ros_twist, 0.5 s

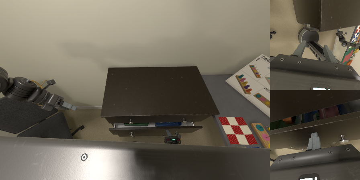R 309 -262 136, 80 14 -58, 14 -99 -5, 0. L 327 362 532, 1 -48 -88, -20 -86 47, 60. Base. Camera 119 3 1054, 54 2 -84, 4 -100 0

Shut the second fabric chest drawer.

right_twist: {linear: {x: 0.030, y: 0.002, z: 0.000}, angular: {x: 0.00, y: 0.00, z: 0.00}}
right_gripper: {position: 0.000}
left_twist: {linear: {x: 0.000, y: 0.000, z: 0.000}, angular: {x: 0.00, y: 0.00, z: 0.00}}
left_gripper: {position: 0.060}
cmd_vel: {linear: {x: 0.000, y: 0.000}, angular: {z: 0.000}}
